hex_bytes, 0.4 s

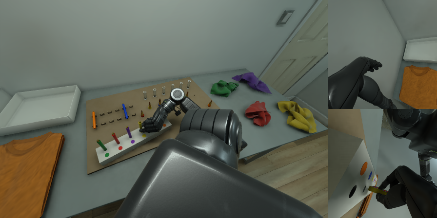R -83 483 296, -91 41 -9, 10 -1 -100, 1, tips 15 35 124, 16 56 126, 6 45 63, -10 43 56, -22 42 51. L -518 -3 38, 0 100 0, 87 0 -49, 96, tips 15 12 123, 21 -106 124, 4 -106 125, -13 -107 122, -28 -104 102. Base. Head -61 48. Camera 1370, 3 76 65, 100 -4 0

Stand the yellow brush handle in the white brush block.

7ED7F97FD800800800F667E17058537DA8F285A8008008008008008008008008007FC802800800800800000800800800800800800800800800800800800800800800800800800800800
